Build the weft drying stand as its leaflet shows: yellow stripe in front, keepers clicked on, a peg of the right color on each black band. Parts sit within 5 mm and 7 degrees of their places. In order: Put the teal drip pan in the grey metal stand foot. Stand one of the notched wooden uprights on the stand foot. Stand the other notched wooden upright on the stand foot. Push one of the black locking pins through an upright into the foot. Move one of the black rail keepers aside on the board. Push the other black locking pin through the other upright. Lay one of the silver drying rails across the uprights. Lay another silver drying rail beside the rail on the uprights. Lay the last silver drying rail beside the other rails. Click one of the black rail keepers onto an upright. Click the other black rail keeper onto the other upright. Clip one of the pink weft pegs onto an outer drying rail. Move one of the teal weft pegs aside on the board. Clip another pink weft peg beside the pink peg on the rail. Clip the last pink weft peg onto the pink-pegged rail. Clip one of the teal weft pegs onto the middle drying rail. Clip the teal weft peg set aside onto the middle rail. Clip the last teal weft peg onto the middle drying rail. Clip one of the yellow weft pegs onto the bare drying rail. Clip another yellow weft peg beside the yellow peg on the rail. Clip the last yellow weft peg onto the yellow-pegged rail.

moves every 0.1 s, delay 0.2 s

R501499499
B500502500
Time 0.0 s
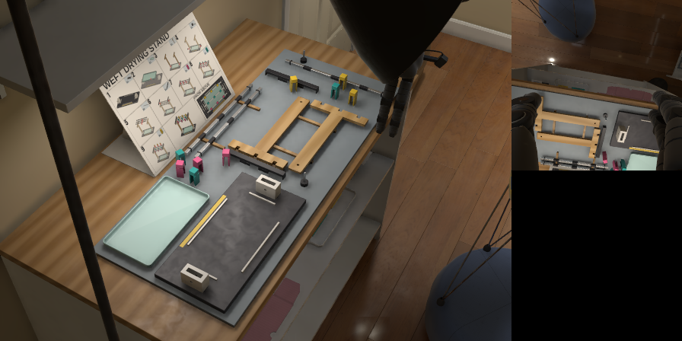C546 R583752544500600499459499409152t500408677i515590678m485590678e645655638

B501507500
B501514500
B501521500
B502528500
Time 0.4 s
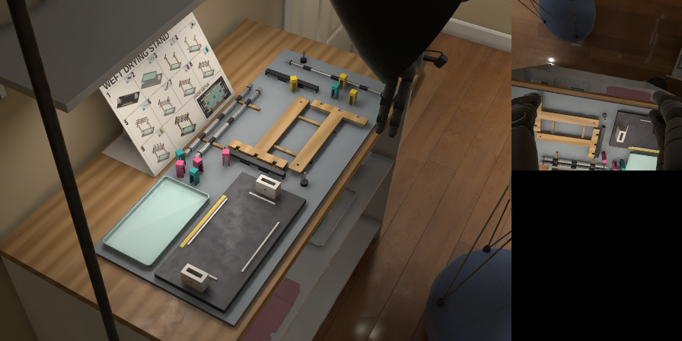C546 R583752543500600499459499409152t500408677i515590678m485590678e645655637

B503534500
B503540499
B504546499
B504553500
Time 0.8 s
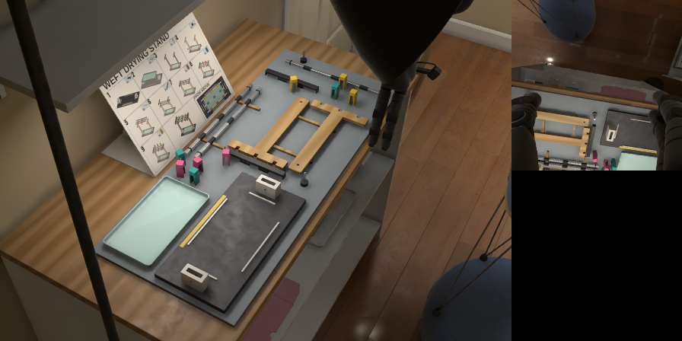C546 R576752531500600499459499409152t500408677i515590678m485590678e639655627

B504558500
B505562500
B505565500
B505569500
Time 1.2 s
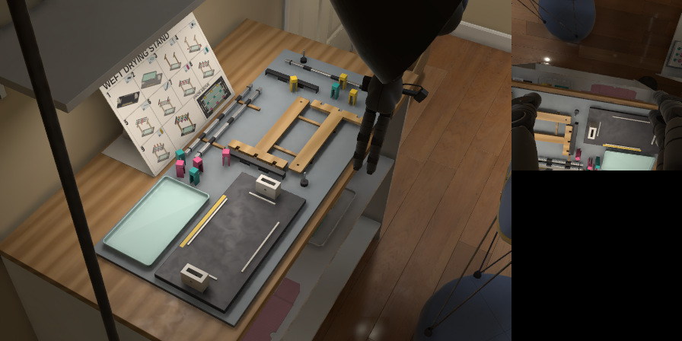C546 R565752511500600499459499409152t500408677i515590678m485590678e629655608

B506571499
B506572499
B506574500
B506575500
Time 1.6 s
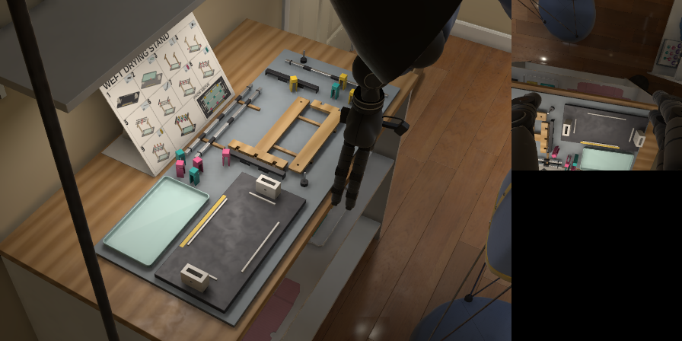C546 R551752486500600499459499409152t500408677i515590678m485590678e615655583

B506574500
B506573500
B505571500
B505569499
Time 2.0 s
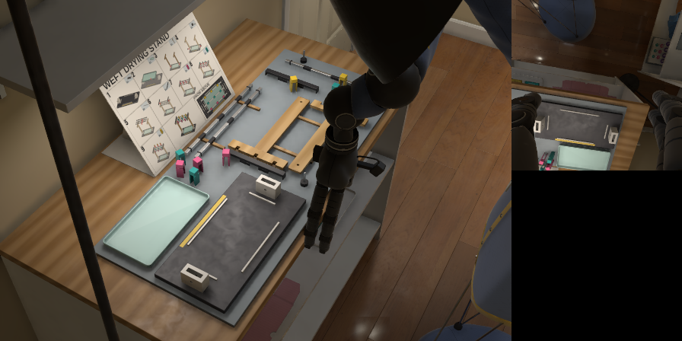C546 R536752458500600499459499409152t500408677i515590678m485590678e600655556

B505566499
B505562500
B505558500
B504554500
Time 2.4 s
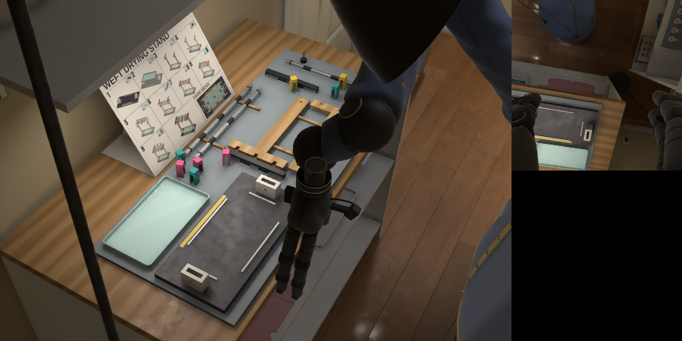C546 R522752433500600499459499409152t500408677i515590678m485590678e586654530

B504548500
B503542500
B503536500
B502530500
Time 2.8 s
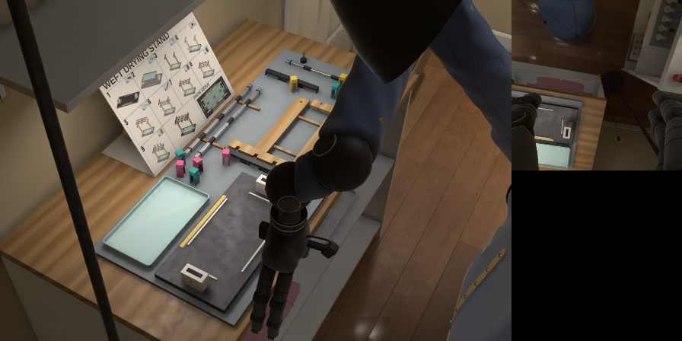C546 R511752414500600499459499409152t500408677i515590678m485590678e574655510

B502523499
B501515499
B501508500
hold
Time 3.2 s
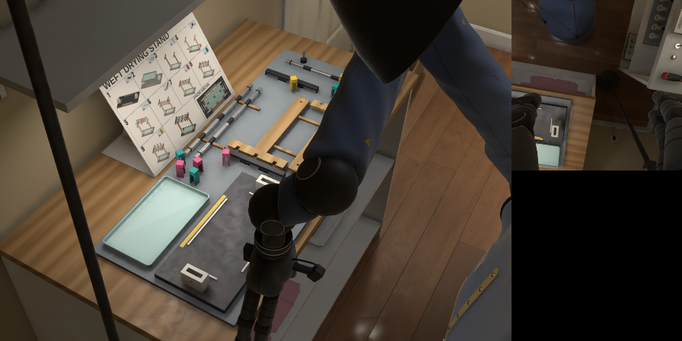C546 R505752404500600500458500409152t500408677i515590678m485590678e568654498

hold
hold
hold
hold
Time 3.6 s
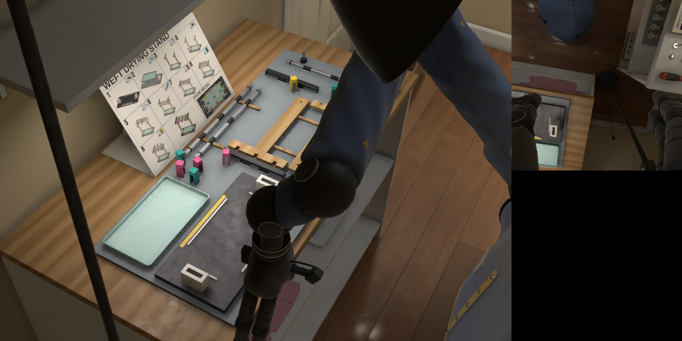C546 R505752403500600499459499409152t500408677i515590678m485590678e567655496

R501497499
R501492499e499493500
R501484499e498485500
R501476499e499479500
R501472499e501478499
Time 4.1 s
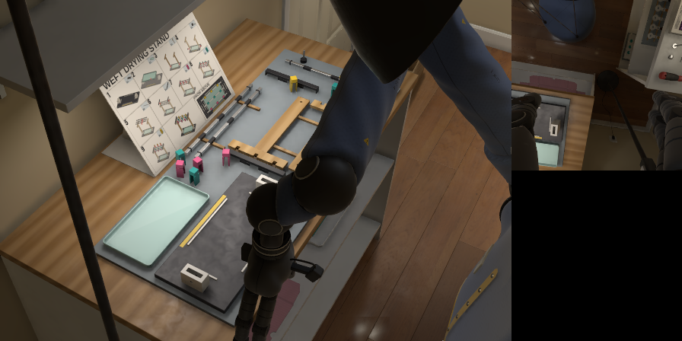C546 R504749403500600499459499409152t500408677i515590678m485590678e567651496

R501474499e501479499
R501479499e499481500
R501480499e498481500
R501479499e498481500
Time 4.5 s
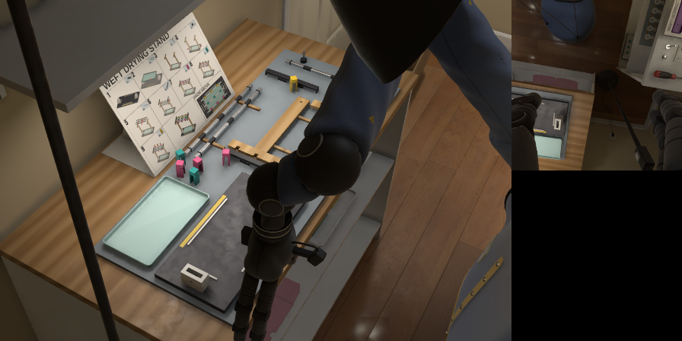C546 R505738403500600499458499409152t500408677i515590678m485590678e568642496

R501478499e499480500
R501479499e499480500
R501482499e497481501
R501490499e495488502
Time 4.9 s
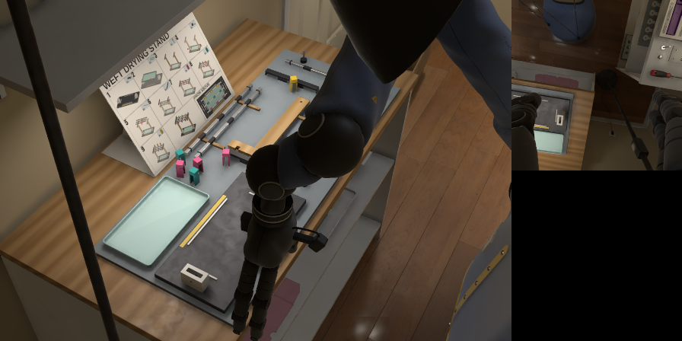C546 R505729403500600499459499409152t500408677i515590678m485590678e568633496

hold
hold
hold
hold
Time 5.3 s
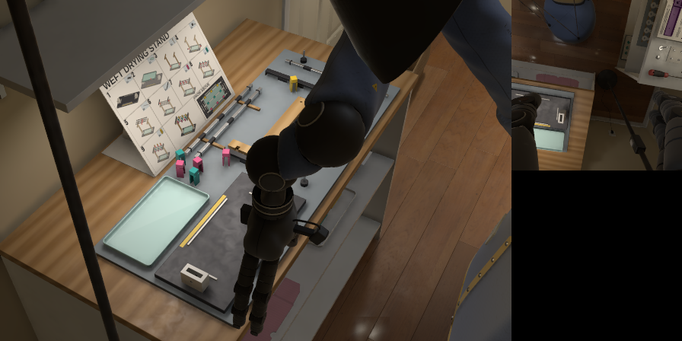C546 R505727403500600499459499409152t500408677i515590678m485590678e567630497

R501500500500501500500
R497507506500505500500
R492516514501510499500
R485523527501514499500
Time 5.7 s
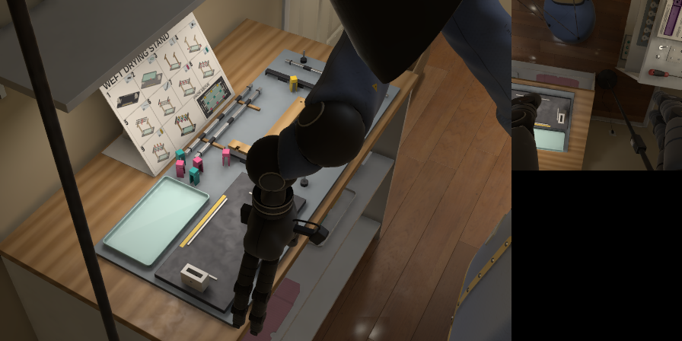C546 R504729404500600499456499410152t500408677i515590678m485590678e566631498

R479527538500516499500e487516527
R475529545500518499500e495509526
R475529546501519499500e495510525
R476530545501519500500e489518528
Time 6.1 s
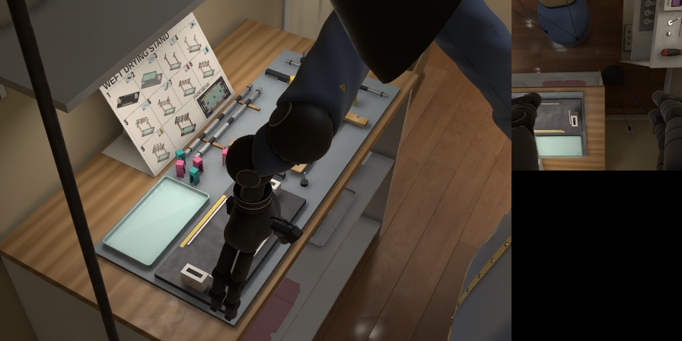C546 R495740419502600499436501423152t500408677i515590678m485590678e561636507

R475533546501519500500e485524531
R474533546501519500500e485526529
R474533545501519499500e486526527
R475533545501519499500e486527526
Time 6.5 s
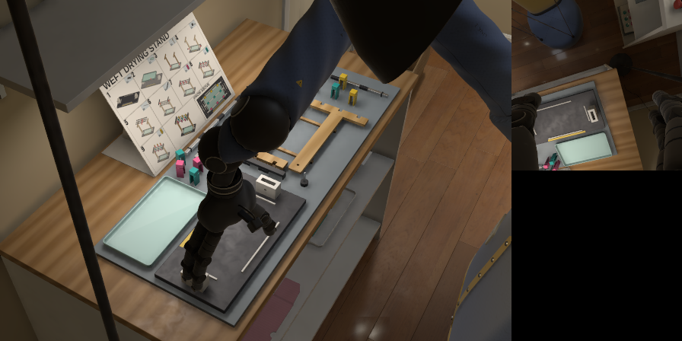C546 R484754439503600499417502444152t500408677i515590678m485590678e556645519

R476533544501519500500e487527525
R475534544501519500500e487529524
R475534544501519500500e487530522
R474534544501519500500e487530520
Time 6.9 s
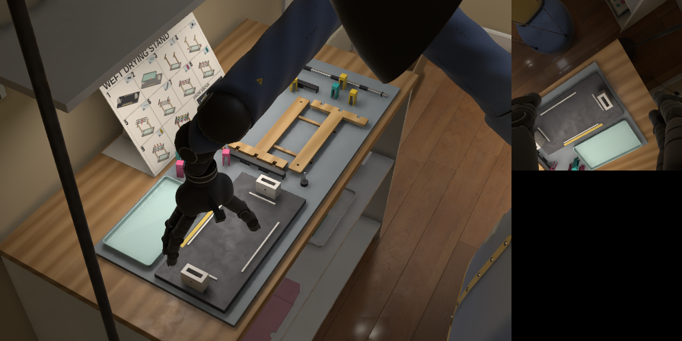C546 R474769459505600498405504470152t500408677i515590678m485590678e551656531

R475534544501520500500e488530519
R475534545502519500500
R475534544501519500500
R475534544501519500500
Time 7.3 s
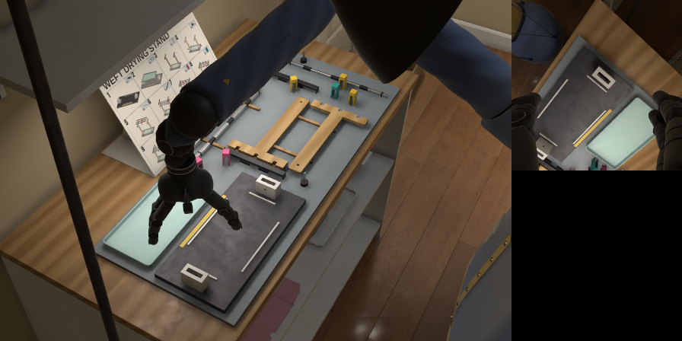C546 R464782476506600498400506495152t500408677i515590678m485590678e548665537

R475534544501519500500e488532512
R475533544501518500500e489530509
R475533543501518500500e488535509
R477532541501517500500e488540510
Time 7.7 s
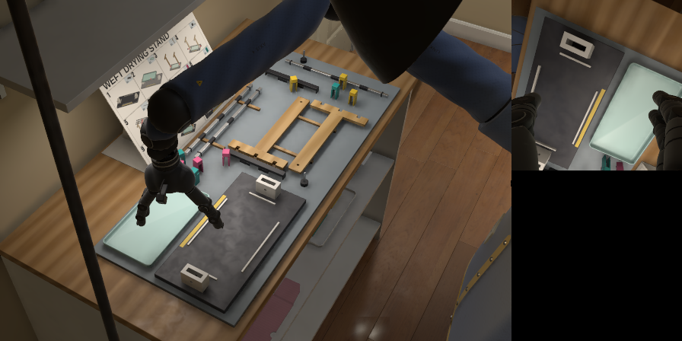C546 R453798496507600496403508523152t500408677i515590678m485590678e544679545

R480529536502515500500
R486525526502513500500
R491519514501510501500
R496510504501506501500
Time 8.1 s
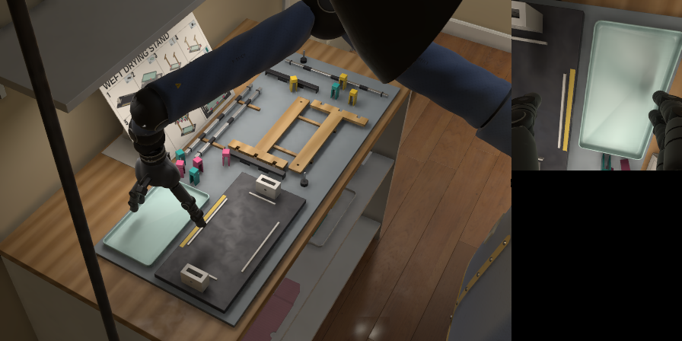C546 R444811514508600495411509545152t500408677i515590678m485590678e539693548

hold
R501498498
hold
hold
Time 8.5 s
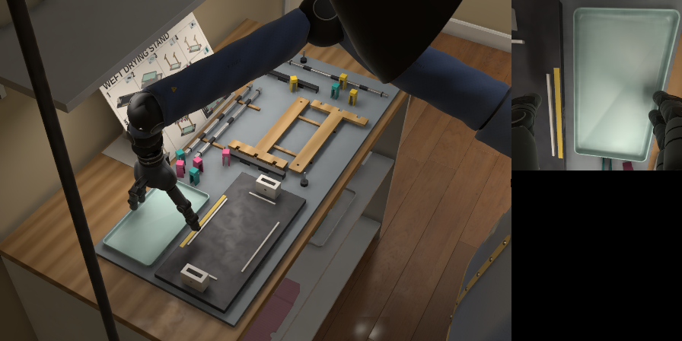C546 R442816516507600496415509552152t500408677i515590678m485590678e538698549

hold
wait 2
R501497497
R501497496
hold
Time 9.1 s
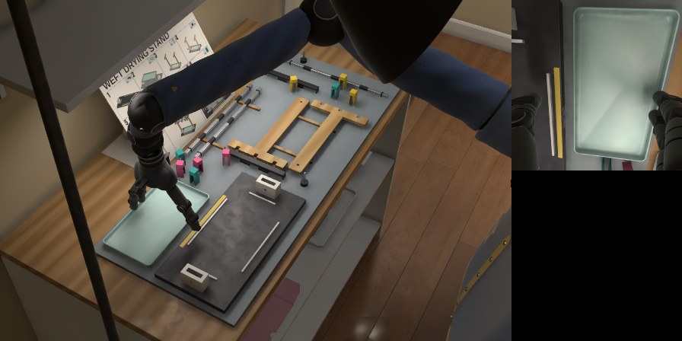C546 R442815516507600496415508552152t500408677i515590678m485590678e538698550

hold
hold
R503508500
R505516500
R503518500
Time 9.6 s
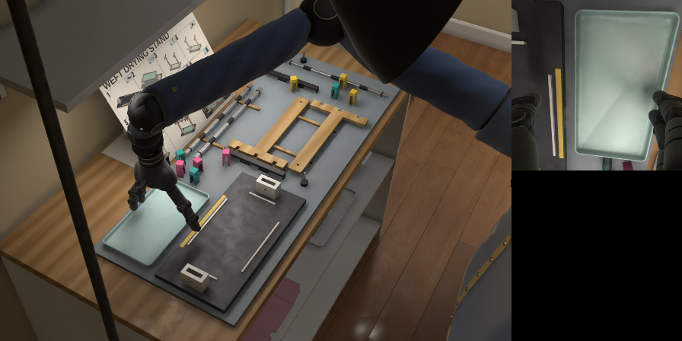C546 R442815515507600496415508552152t500408677i515590678m485590678e538699550

R499512501
R496506502
R494501502
R493500503e495503492
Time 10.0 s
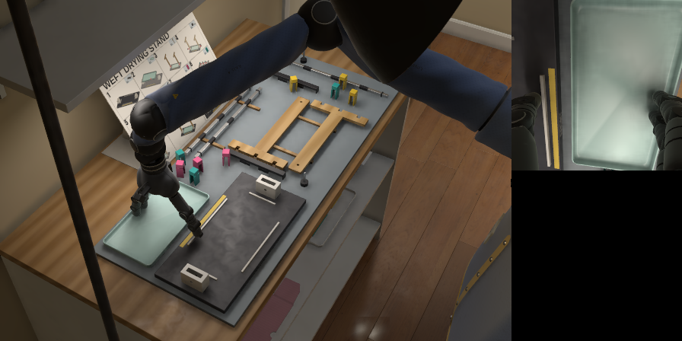C546 R443822516507600496415508552152t500408677i515590678m485590678e537702551

R493500504
hold
R499500500
hold
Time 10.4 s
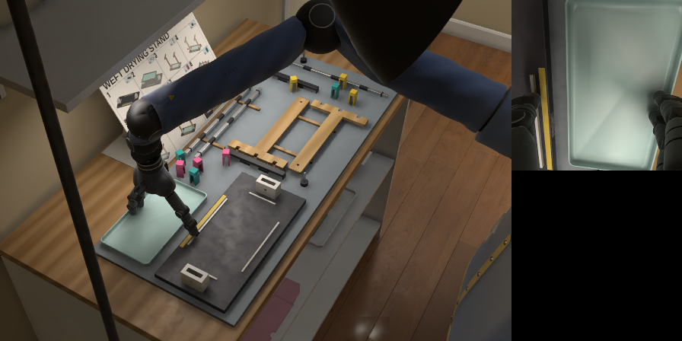C546 R440822518507600496415508552152t500408676i515590678m485590678e536703548

R500499499500500500500i500501500
R501498499m500501500
R502491498
R502483497500500500500
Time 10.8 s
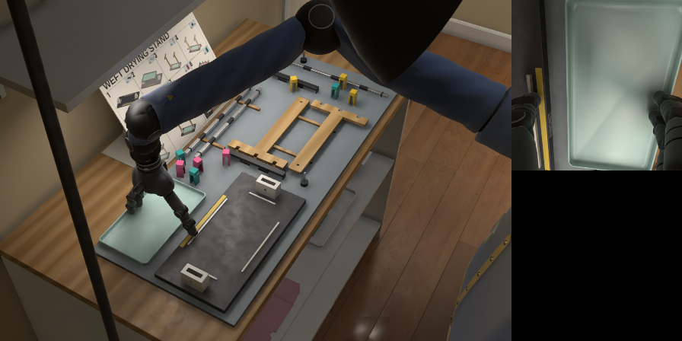C546 R440823518506600496415508552152t500408676i515590678m485590678e536703548

R496482501501500502500
R490487505502500504500m500499500
R487493507503500505500
R487498506503500505500
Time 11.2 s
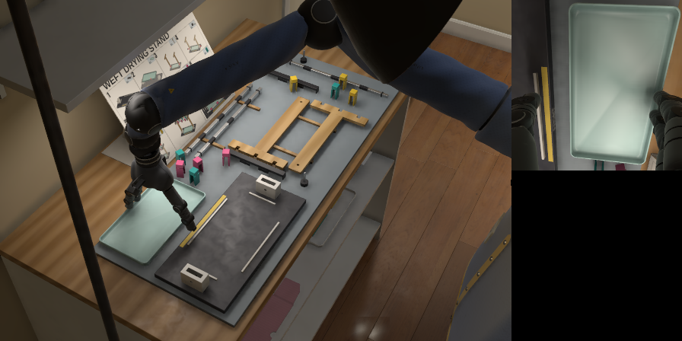C546 R439817519505600497415506552152t500408677i515591678m485591678e537700549

R492499503502500503500
hold
R501498499
hold
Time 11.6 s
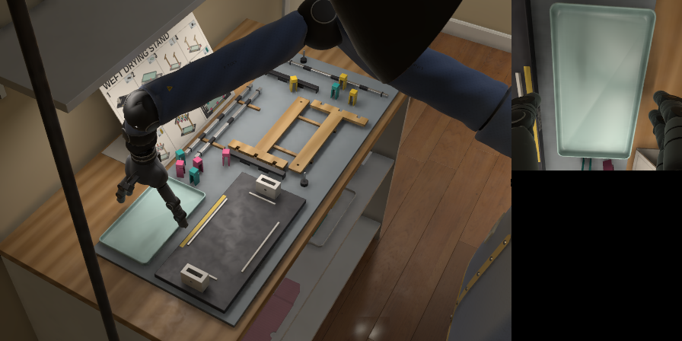C546 R434817521500600500415500552152t500408677i515591678m485590678e537700549

hold
hold
R500505499
R500512499e495509495
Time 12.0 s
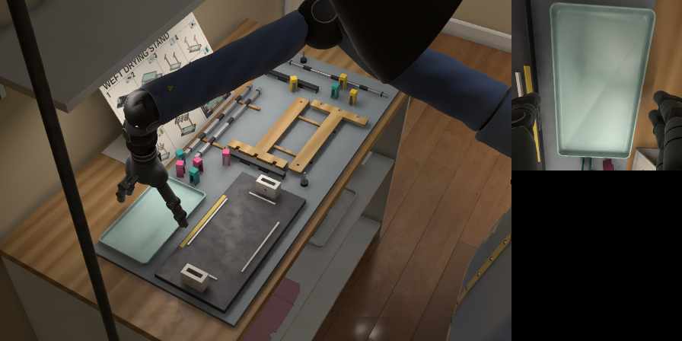C546 R434817521499600500415499552152t500408677i515591678m485590678e537700549

R500515499
R499513499
R500510500501500501500
R501508499
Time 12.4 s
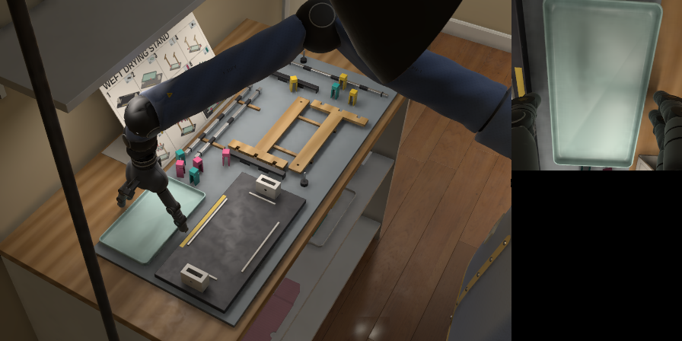C546 R434822521499600500415500552152t500408677i515591678m485590678e536703548

R501504499
R501501499
hold
hold
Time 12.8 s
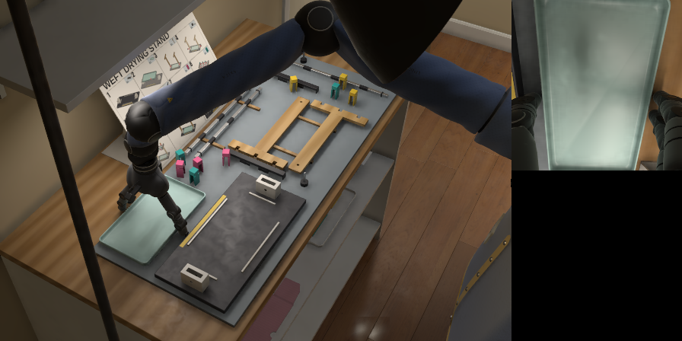C546 R434825522499600501415499552152t500408677i515591678m485590678e536704549

Rt500505500i500494500m500495500
hold
Rt500505500m500496500
Rt500504500i500496500m500496500
Rt500504500i500496500m500496500
Rt500503502i500498501m500498501
Rt500514505i500490503m500491503
Rt500525506i500482504m500482504
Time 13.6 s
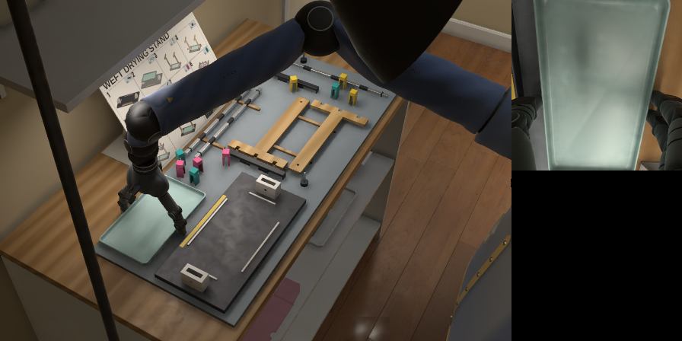C546 R434825522499600501415499552148t500413676i515583678m485584678e536704549

Rt500529505i500479504m500479504
Rt500529505i500478504m500478504
hold
hold
R501487498501499501500
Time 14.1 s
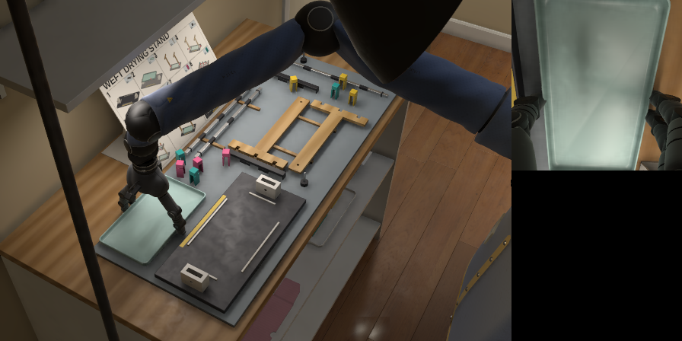C546 R434825522499600501414499552144t500416678i515582679m485582679e536704549

R501474497501497502500
R503460495503492503500e507474498
R506452494506486505500e511463497
R511446492507479506500e519455502
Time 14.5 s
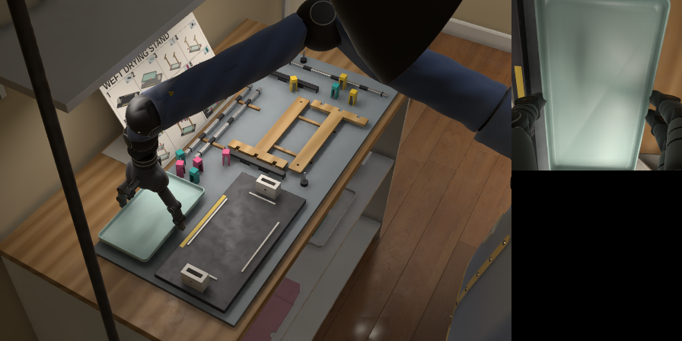C546 R434818521497600502413497549144t500416678i515582679m485582679e537701549

R516446493507475506500e525454507
R519450494507473506500e526457508
R520456494507472505500e526461507
R519462494507472503500e523466504
